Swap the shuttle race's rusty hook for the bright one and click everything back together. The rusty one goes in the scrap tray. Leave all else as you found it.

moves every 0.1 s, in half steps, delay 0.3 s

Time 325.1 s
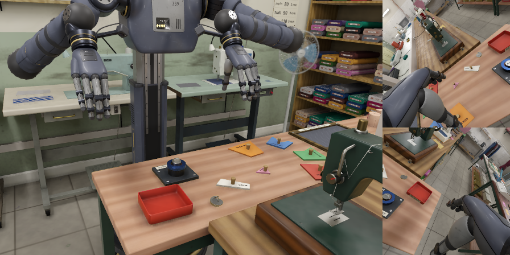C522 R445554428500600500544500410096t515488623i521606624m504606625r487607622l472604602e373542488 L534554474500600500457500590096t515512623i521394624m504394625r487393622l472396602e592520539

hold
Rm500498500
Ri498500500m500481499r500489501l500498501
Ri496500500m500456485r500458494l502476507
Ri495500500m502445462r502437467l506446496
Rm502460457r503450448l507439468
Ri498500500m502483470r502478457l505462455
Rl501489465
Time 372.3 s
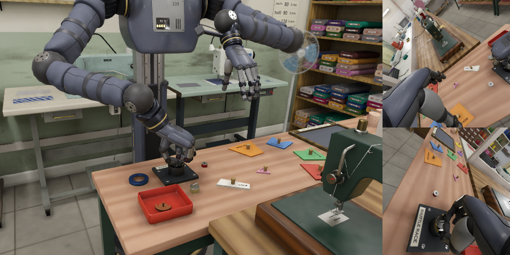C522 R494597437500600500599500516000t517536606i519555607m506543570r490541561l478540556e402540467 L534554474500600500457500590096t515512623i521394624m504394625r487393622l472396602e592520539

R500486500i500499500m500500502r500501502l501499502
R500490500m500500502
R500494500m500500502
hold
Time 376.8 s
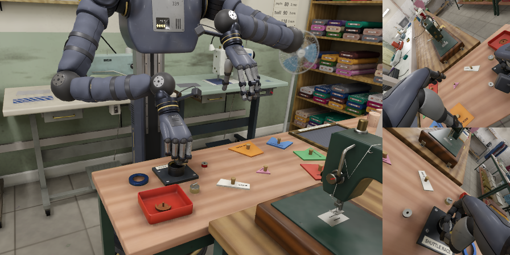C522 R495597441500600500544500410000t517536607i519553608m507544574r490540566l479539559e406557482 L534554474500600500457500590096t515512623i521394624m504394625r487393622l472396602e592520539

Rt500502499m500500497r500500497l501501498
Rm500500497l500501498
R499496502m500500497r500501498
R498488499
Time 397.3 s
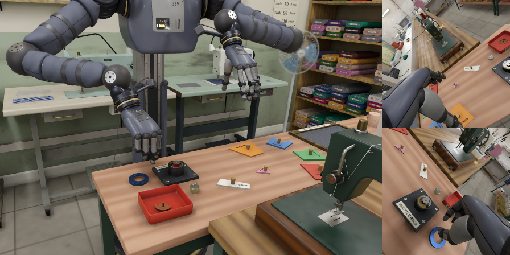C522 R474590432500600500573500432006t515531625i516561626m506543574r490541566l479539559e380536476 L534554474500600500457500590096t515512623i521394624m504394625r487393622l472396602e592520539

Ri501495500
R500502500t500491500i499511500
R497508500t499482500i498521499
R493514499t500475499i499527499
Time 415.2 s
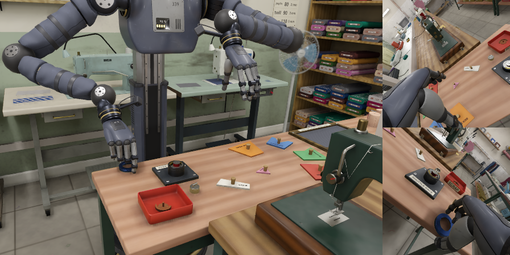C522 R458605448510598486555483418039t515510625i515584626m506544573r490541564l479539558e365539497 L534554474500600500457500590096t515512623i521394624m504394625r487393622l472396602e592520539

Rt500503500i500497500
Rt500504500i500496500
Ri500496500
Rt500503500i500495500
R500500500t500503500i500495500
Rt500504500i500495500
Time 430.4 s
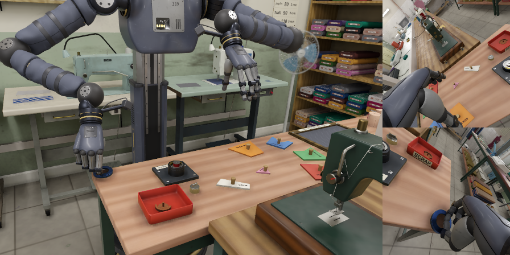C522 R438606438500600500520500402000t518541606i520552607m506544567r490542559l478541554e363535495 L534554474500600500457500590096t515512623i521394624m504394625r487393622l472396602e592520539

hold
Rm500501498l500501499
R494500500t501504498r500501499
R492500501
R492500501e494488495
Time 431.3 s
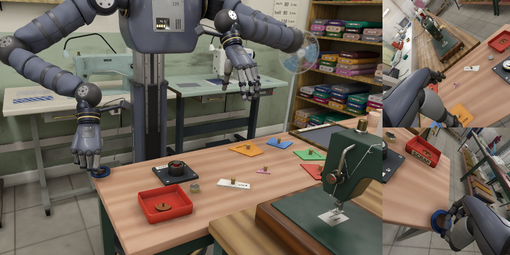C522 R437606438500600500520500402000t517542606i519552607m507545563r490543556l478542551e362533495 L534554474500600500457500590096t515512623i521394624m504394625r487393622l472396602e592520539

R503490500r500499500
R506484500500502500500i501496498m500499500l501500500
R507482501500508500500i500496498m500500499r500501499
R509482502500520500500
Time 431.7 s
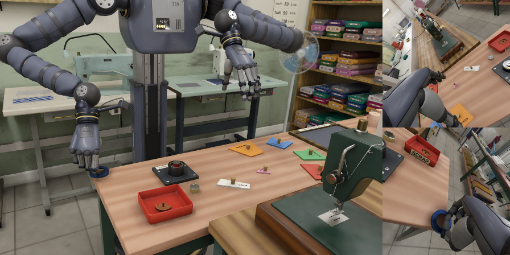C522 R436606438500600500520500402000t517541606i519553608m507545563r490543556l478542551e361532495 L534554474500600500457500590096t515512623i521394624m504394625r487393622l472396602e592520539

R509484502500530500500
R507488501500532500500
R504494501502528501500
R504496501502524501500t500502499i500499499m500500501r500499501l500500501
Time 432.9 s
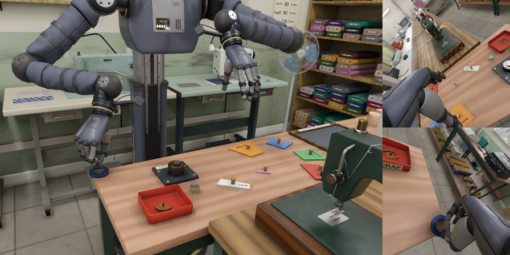C522 R439600439500600500472500404000t517541606i519553607m507544567r490542559l479541554e372546496 L534554474500600500457500590096t515512623i521394624m504394625r487393622l472396602e592520539

R498494499t499494503i499506502m500500502r500500502l500499501
R497490500497500500500t498482504i498518503r500500503l501498503
R497492500t498475504i497524503m500500502r500500504l500499504
Ri497520501m500500502r500500502l500500504
Rt499488501m500499505r500500502l500500502
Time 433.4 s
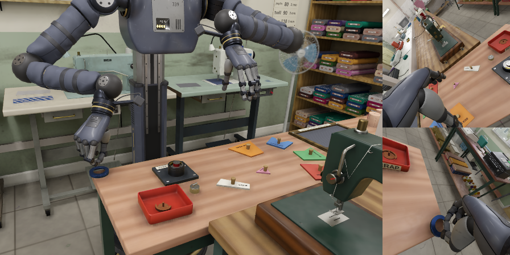C522 R439599438500600500471500404000t517538607i518557608m507544569r490541561l478540555e372546496 L534554474500600500457500590096t515512623i521394624m504394625r487393622l472396602e592520539

Rt500495499
hold
Rt501497502i500503504
Rt502491510i499511511
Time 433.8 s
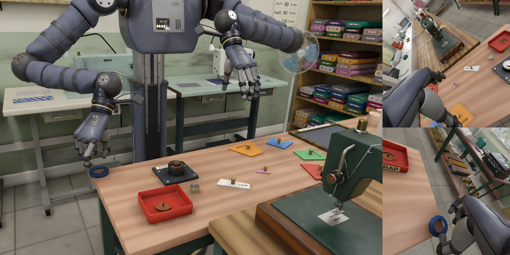C522 R439599438500600499471499404032t515515611i515580610m507543573r490541564l478539559e371546496 L534554474500600500457500590096t515512623i521394624m504394625r487393622l472396602e592520539

Rt502483513i499520513r500499501
Rt498479510i500517509
Rt498484504i501512502
Rt499493500
Rt500497499
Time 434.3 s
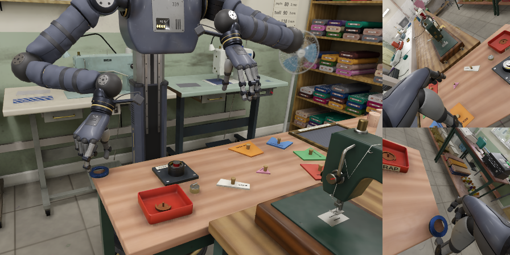C522 R439599438500600499471499404049t517504620i514594622m507543574r490541565l478539559e371546496 L534554474500600500457500590096t515512623i521394624m504394625r487393622l472396602e592520539

hold
hold
hold
Rt500512502i500492501
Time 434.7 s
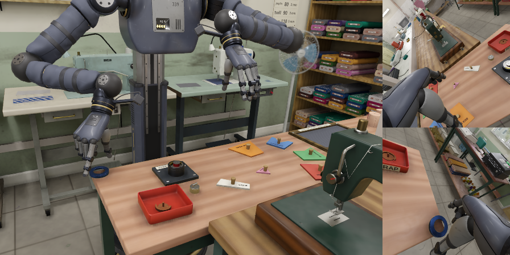C522 R439599438500600499471499404070t515488623i515604624m507543574r490540566l478539559e371546496 L534554474500600500457500590096t515512623i521394624m504394625r487393622l472396602e592520539

Rt500516502i500488501
R500502500i500489500
Rt500507500i500494499
R502504501i500499499
Rt500502498i500496500
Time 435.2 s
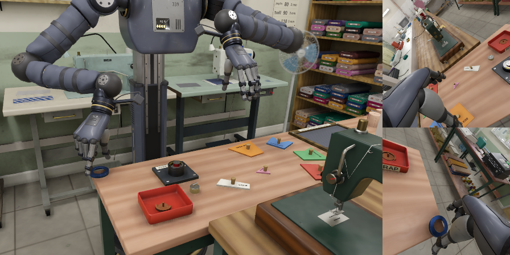C522 R439599438500600499471499404054t515499625i515593627m507543574r490540566l478539559e371546496 L534554474500600500457500590096t515512623i521394624m504394625r487393622l472396602e592520539

R500502500i500496500
R500502500t500501500i500499500
R500502500t500507500i500493500m500500499r500500499
R500502500t500502500i500499500m499500500r500500501
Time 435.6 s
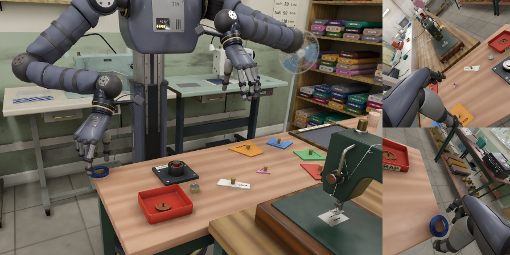C522 R439599438500600499471499404045t515505624i515588625m507543574r490540566l478539559e372546496 L534554474500600500457500590096t515512623i521394624m504394625r487393622l472396602e592520539

R500502500t500506500i500494500m500500499r500500499
R500502500t500498500i500502500m500500501r500500501
R500504500t500498500
hold
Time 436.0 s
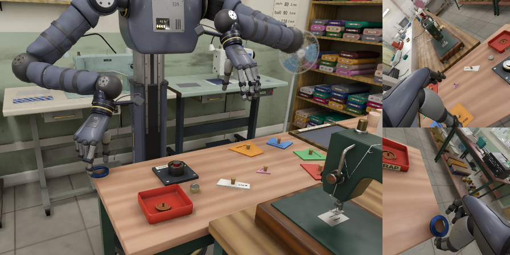C522 R439600438500600499471499404039t515510624i515584626m506543574r490540566l478539559e372546496 L534554474500600500457500590096t515512623i521394624m504394625r487393622l472396602e592520539

R500506500
R500508500i500501500
R499512502
R499512502
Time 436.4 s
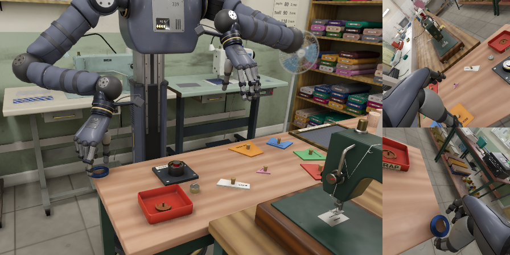C522 R439601438500600499471499404041t515508624i515585626m506543575r490540566l478539559e372547496 L534554474500600500457500590096t515512623i521394624m504394625r487393622l472396602e592520539

R500510500
R500508500e503498497
R500506500e501498496
R500502500e501500498
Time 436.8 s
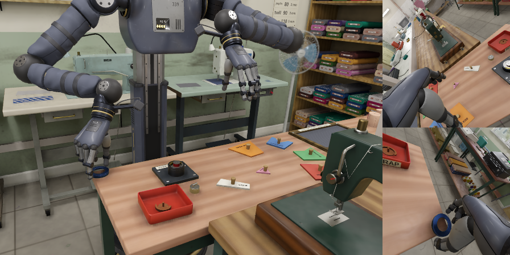C522 R439603438500600499471499404041t515508624i515585626m506543575r490540566l478539559e372547497 L534554474500600500457500590096t515512623i521394624m504394625r487393622l472396602e592520539

Re501500498
hold
hold
R500500500t500508500i500492500
R500502500t500512500i500489500
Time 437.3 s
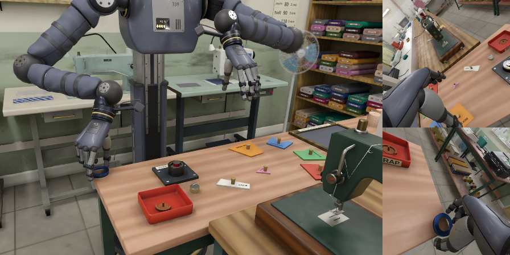C522 R439604438500600499471499404041t515508624i515585626m506543575r490540566l478539559e372547496 L534554474500600500457500590096t515512623i521394624m504394625r487393622l472396602e592520539

Rt500511500i500489500
Rt500499500i500499500
Rt501502499i501495499m500500498r500500498l501500499
Rt501505499i501493499m500500497r500500497l501500497
Rt501508499i501492499m500500497
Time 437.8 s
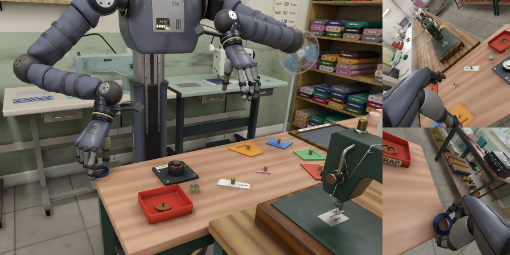C522 R439604438500600499471499404031t515514625i515579626m506543575r490540566l478539559e372547496 L534554474500600500457500590096t515512623i521394624m504394625r487393622l472396602e592520539

Rm500500497r500500497l501500497
Ri501492499m500500497r500500497
R500500500m500500497r500500497l500500498
Rm500500497r500500497l500501498
hold
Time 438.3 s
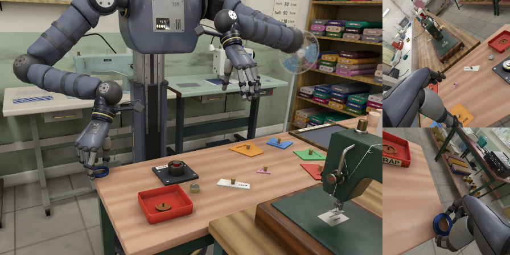C522 R439604438500600499471499404031t515514624i515578625m506543571r490540563l479539556e372547496 L534554474500600500457500590096t515512623i521394624m504394625r487393622l472396602e592520539

Rm500500497r500501498l500501499
R500498500
R500496500
R500494500t500508499m500501499r499501499l500501499
R502492501
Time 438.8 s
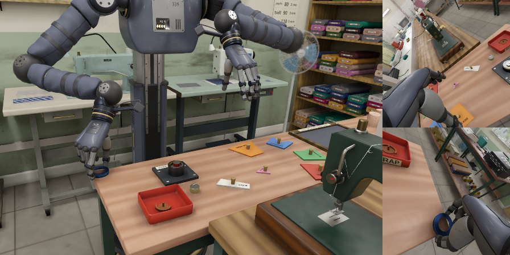C522 R439604438500600499471499404031t515514624i515577625m506543567r491540559l479540553e372547496 L534554474500600500457500590096t515512623i521394624m504394625r487393622l472396602e592520539

R504490501
R507490498
R515492497
R524492497
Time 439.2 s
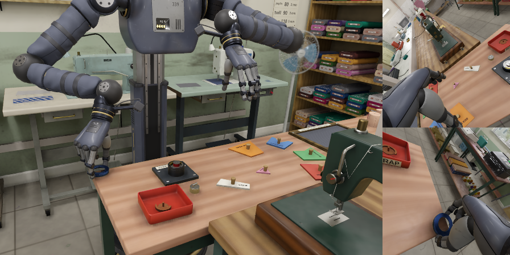C522 R439603439500600499471499404031t516514624i515577625m506544565r490541558l479541552e372547496 L534554474500600500457500590096t515512623i521394624m504394625r487393622l472396602e592520539

R529494496
R532496496
R527498496
R521498497
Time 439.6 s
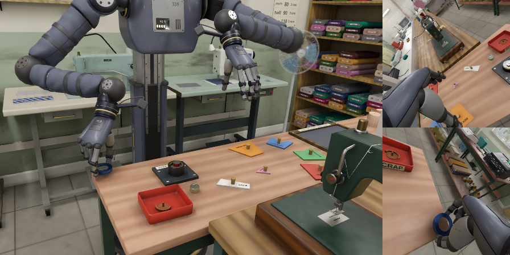C522 R441602438500600499471499404032t515514624i515577625m506544565r490541558l478541552e375548495 L534554474500600500457500590096t515512623i521394624m504394625r487393622l472396602e592520539

R513498500
R504500501
hold
hold
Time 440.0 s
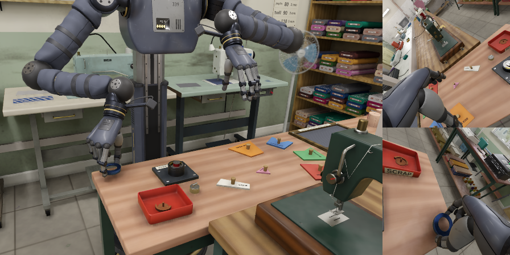C522 R448601437500600499471499404032t515514624i515577625m506544565r490541558l478541552e380552494 L534554474500600500457500590096t515512623i521394624m504394625r487393622l472396602e592520539

R506494500500494500500
R513488500503488500500
R524478499503480500500
R536470501500470500500
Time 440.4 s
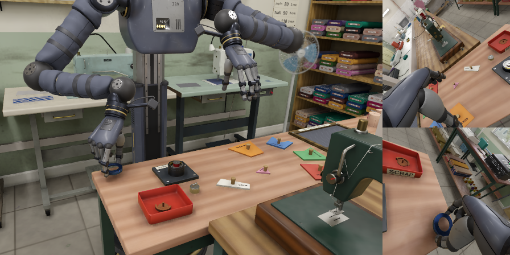C522 R448601437500600499472499404032t515514624i515577625m506544565r490541558l478541552e381552494 L534554474500600500457500590096t515512623i521394624m504394625r487393622l472396602e592520539

R544466501500466500500
R551468502500466500500
R556472503501466498500
R556478503501466498500e518492473
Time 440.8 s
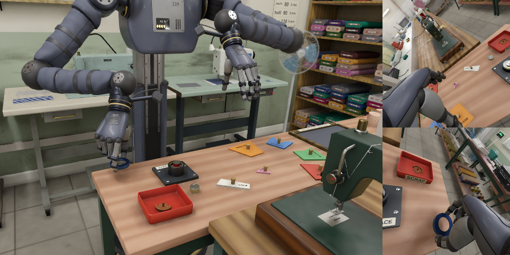C522 R455596437500600500490500401032t515514624i515577625m506544565r490541558l478541552e381551491 L534554474500600500457500590096t515512623i521394624m504394625r487393622l472396602e592520539

R558484502500466500500
R558490502500464500500
R561496502500464500500
R561498502500466500500
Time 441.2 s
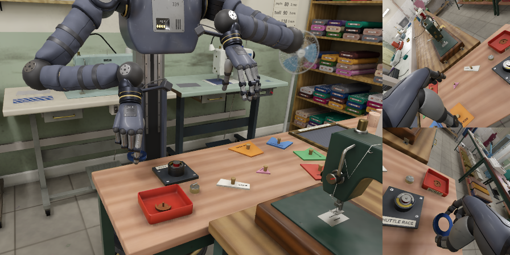C522 R467590438500600500516500401032t515514624i515577625m506544565r490541558l478541552e384549485 L534554474500600500457500590096t515512623i521394624m504394625r487393622l472396602e592520539

R560500504501466498500
R558500502500466497500
R551504502498466499500
R541506501500468500500
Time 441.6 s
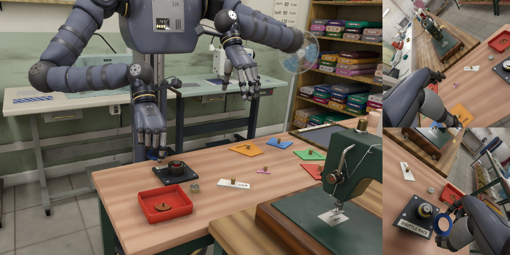C522 R480589438499600500542500409032t515514624i515577625m506544565r490541558l478541552e391550481 L534554474500600500457500590096t515512623i521394624m504394625r487393622l472396602e592520539

R528504501501476498500
R517502501500486497500
R509502502500494500500
R502500501500498500500
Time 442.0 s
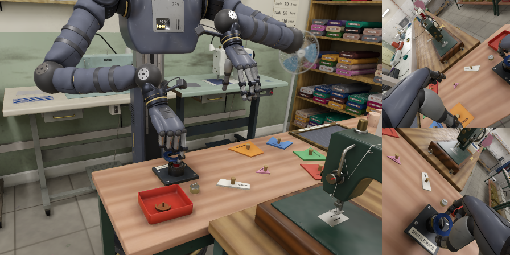C522 R491590438499600500563500422032t515514624i515577625m506544565r490541558l478541552e397549477 L534554474500600500457500590096t515512623i521394624m504394625r487393622l472396602e592520539

hold
hold
R500506500
R501510498
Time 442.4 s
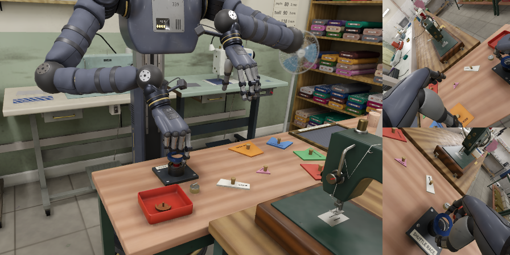C522 R493591438500600500566500425032t515514624i515577625m506544565r490541558l478541552e398549476 L534554474500600500457500590096t515512623i521394624m504394625r487393622l472396602e592520539

R501512498
R500514497
R498514499
R500512500
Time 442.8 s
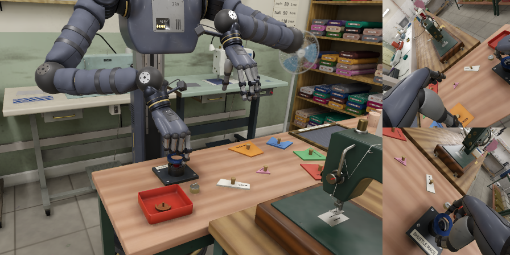C522 R493592438500600500566500425032t515514624i515577625m506544565r490541558l478541552e398549476 L534554474500600500457500590096t515512623i521394624m504394625r487393622l472396602e592520539

R500512500
R500510500
R500508500
hold
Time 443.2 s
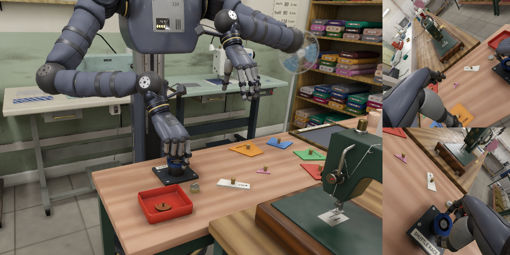C522 R493595438500600500566500425032t515514624i515577625m506544565r490541558l478541552e398550477 L534554474500600500457500590096t515512623i521394624m504394625r487393622l472396602e592520539

R500502500
hold
hold
Rt500505500i500495500r500501499
R500500500t500502500i500498500r500501500
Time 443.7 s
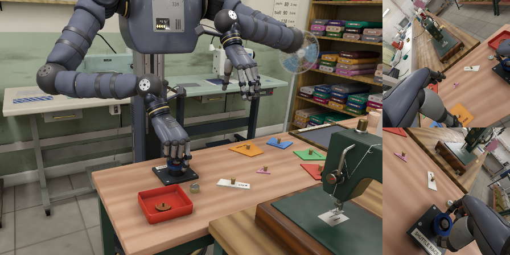C522 R493597438500600500566500425032t515514624i515577625m506544565r490541558l478541552e398551478 L534554474500600500457500590096t515512623i521394624m504394625r487393622l472396602e592520539

Rt500499500i500501500r500499500
R500500500t500498500i500502500r500499500
R500498500t500497500i500503500
R500494500t500496500i500504500
R500482503t500498500i500504500m500500502r500500502l500499501e497488492
R500474503m500499505l500498503
R499480502m500499507r500501504l501498503
Rm500500506r500500504l501498503
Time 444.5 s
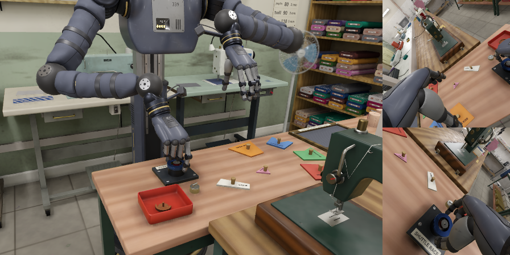C522 R493596438500600500566500425038t515510624i515582625m506544565r490541558l478541552e398551478 L534554474500600500457500590096t515512623i521394624m504394625r487393622l472396602e592520539

Rm500500504r500500504l501499503
Rr500500502
Rt500505500i500496500m500500502r500499503l500501503
R502500501t500512500i500488500
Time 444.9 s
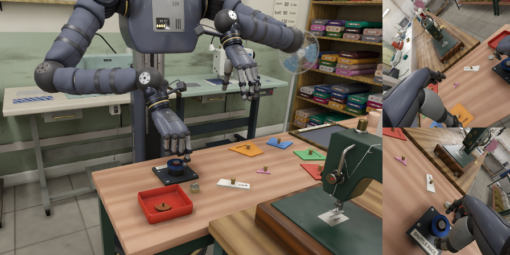C522 R492592438500600500566500425039t515509624i515583625m506543572r490541562l479539556e398549476 L534554474500600500457500590096t515512623i521394624m504394625r487393622l472396602e592520539

Rt500512500i500488500
Rt500510500i500490500
Rt500502500
Rt500502500i500497500
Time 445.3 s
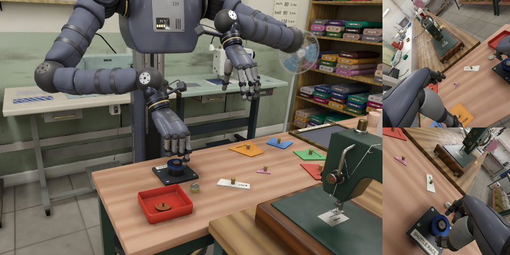C522 R493592438500600500566500425028t515517624i515576625m506543574r490540566l479539559e398549476 L534554474500600500457500590096t515512623i521394624m504394625r487393622l472396602e592520539

Rt500502500
Rt500502500i500496500
Rt500508499i501490498m500500498r500501498l500500498
Rt500502500i500498500m499500500r500501500l500499500
R500502500i500503500r500500501
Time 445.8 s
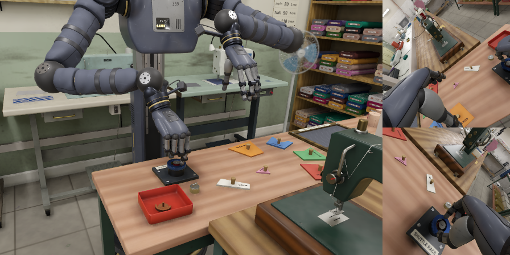C522 R493592438500600500566500425018t515523624i515569625m506543574r490540566l479539560e398549476 L534554474500600500457500590096t515512623i521394624m504394625r487393622l472396602e592520539

R500506500i499506501m500500501l500500501
R500512500
R500520500t500499500
R499530502
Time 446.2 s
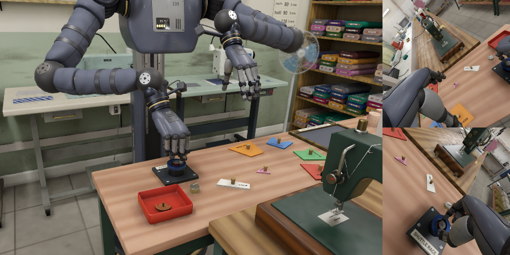C522 R493593438500600500566500425013t515527624i516566625m506543574r490540566l478538559e398549476 L534554474500600500457500590096t515512623i521394624m504394625r487393622l472396602e592520539

R497538500i500503500
R497546500i500504501
R497550500i500504501
R496554502t501502500i500499500
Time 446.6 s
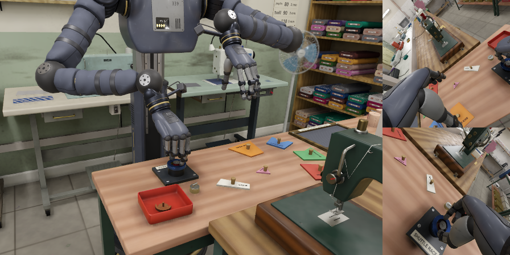C522 R493593438501600499566498425015t515525624i515565625m506543574r490540566l478539560e398549477 L534553475500600500457500590096t515512623i521394624m504394625r487393622l472396602e592520539

Rt502508499i501494499m500500498r500500498l501500498
Rt502513498i502489497m500500497r500500497
Rt502517497i502486496m500500497r500500497l501501497
R495554503t502518497m500500497r500500497
Rt503514498i500496499m500500497r500500497l501500498
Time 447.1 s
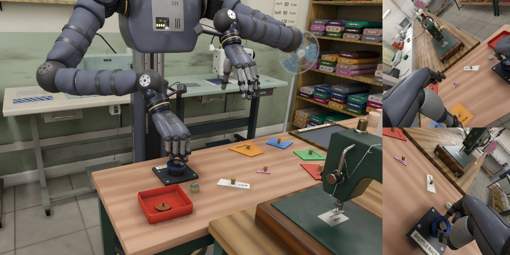C522 R493594438501600499566499425016t514523623i515565625m506543574r490540566l478539559e399549477 L534553475500600499457500590096t515512623i521394624m504394625r487393622l472396602e592520539

R495548496t503512499i500497500l500500498
R495530496t503509500i500501501m500499500r499500500l500500499
R495510496t502501501i499509502m500500502r500500502l500500502
R497498495t502496501i499513502m500499504l500498503
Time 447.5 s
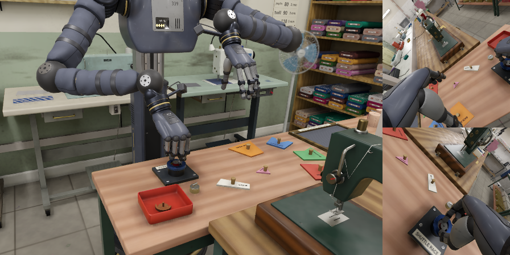C522 R493594439500600500567500425009t513526622i517557622m506544570r490540562l479540556e399549477 L534553475500600499457501590096t515512623i521394624m504394625r487393622l472396602e592520539

R500490494t501495501i498514502r500500502
R505484494t500495501m500500502r500500502l500500502
R510484488t500498501i499504501m500501502r500500502
R519482472i501500500r500500502
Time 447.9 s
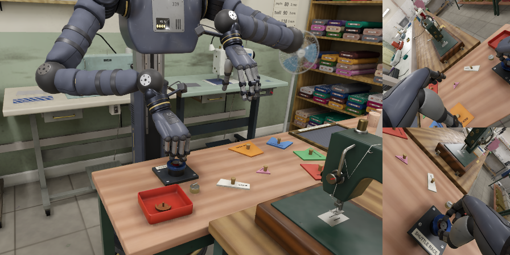C522 R493594438499600501566501425011t515526623i516563624m507543571r490540563l479539557e398549476 L534554474500600500457500590096t515512623i521394624m504394625r487393622l472396602e592520539

R528480455i500499500l500500501
R533486449500502500500
R534496448
R532506453
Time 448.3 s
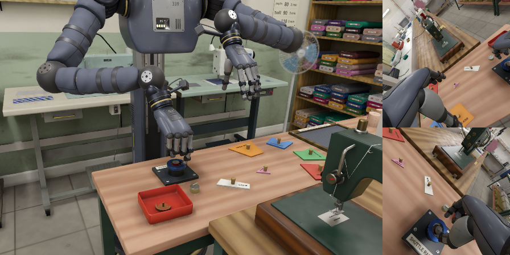C522 R495590435500600500566500425021t515522625i515572626m507543574r490540565l479539559e401548474 L534554474500600500457500590096t515512623i521394624m504394625r487393622l472396602e592520539

R528514461
R518516473
R509512484500502500500
R504504493
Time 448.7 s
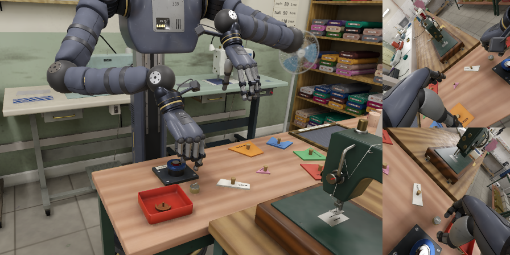C522 R502589424500600500566500424020t515522625i515572626m507543574r490540566l478539560e411547470 L534554474500600500457500590096t515512623i521394624m504394625r487393622l472396602e592520539

hold
R500500500
hold
Rt500505500i500495500
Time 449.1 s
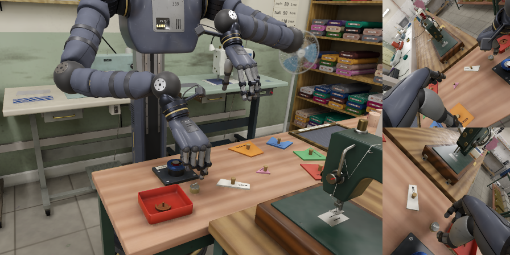C522 R505591419500600501565501424020t515522625i515572626m507543574r490540566l478539560e415547469 L534554474500600500457500590096t515512623i521394624m504394625r487393622l472396602e592520539

R500506500t500506500i500494500
R502512501498500499500t500506500i500494500
R502518501t500502499i500497499
R502520501t501509498i502491498m500500499r500500499l501501499
R502520501t500502500i500497500m499500500r500501500l501500500
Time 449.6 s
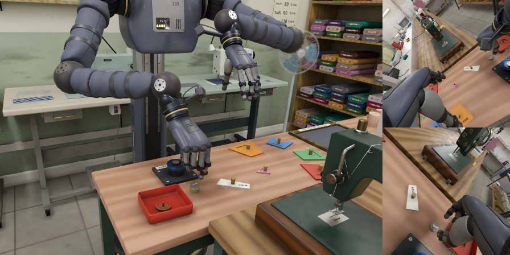C522 R505592419500600500565500424015t515526625i515568626m507543574r490540566l478539560e415547469 L534554474500600500457500590096t515512623i521394624m504394625r487393622l472396602e592520539

R502518501t501506499i501494499m500500499
R500516500t501513496i502487496m500500497r500500497l500500498
R500514500t499498501i499502501m500500501r500500501l500500501
R500510500t499494502m500500501r500500501l500500501
